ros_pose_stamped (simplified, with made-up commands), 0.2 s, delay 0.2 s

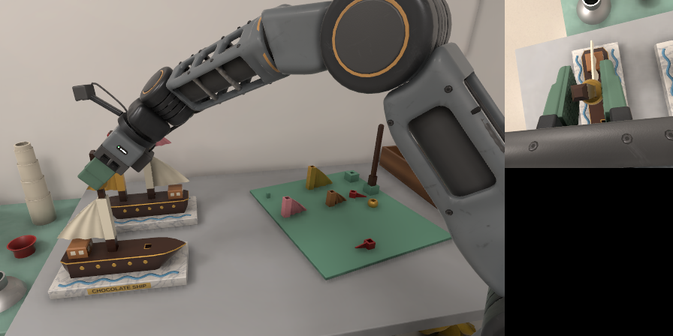R 454 484 994, 3 74 -68, 100 -6 -1, 24. Base. Camera -105 317 1240, 89 -17 -41, -19 -98 0
pose: {position: {x: 0.4543, y: 0.4843, z: 0.9939}, orientation: {x: -0.668, y: -0.626, z: -0.289, w: 0.280}}
gripper: {position: 0.0241}
base: {forward: 0.0000, left: 0.0000, turn_left: 0.000}

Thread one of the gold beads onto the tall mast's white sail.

pose: {position: {x: 0.4541, y: 0.4835, z: 0.9747}, orientation: {x: -0.670, y: -0.627, z: -0.286, w: 0.277}}
gripper: {position: 0.0391}
base: {forward: 0.0001, left: 0.0000, turn_left: 0.000}
